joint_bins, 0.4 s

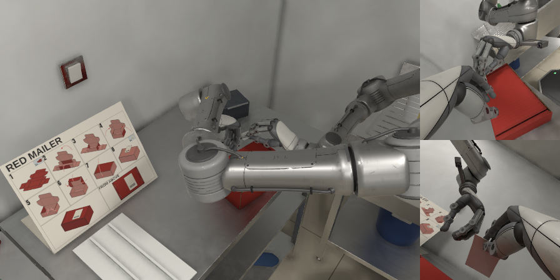R joints 37 34 -79 119 118 82 -87, 580 -19 187, 90 14 -41, 40 6 91, 0, tips 17 44 133, 24 57 135, 6 55 135, -12 50 131. L joints 66 43 -69 91 108 -62 -48, 607 70 170, -11 2 -99, 18 98 0, 19, tips 16 -33 135, 25 -68 135, 7 -69 135, -11 -69 131. Torso joints 900. Base. Camera 68 854 1001, 48 -60 -64, -78 -62 1

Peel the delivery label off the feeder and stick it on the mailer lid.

114 124 118 127 106 131 138 1 128 128 128 128 128 128 128 128 128 128 128 128 128 128 128 128 128 128 128 46 128 128 128 128 128 128 128 128 128 128 128 128 128 128 128 128
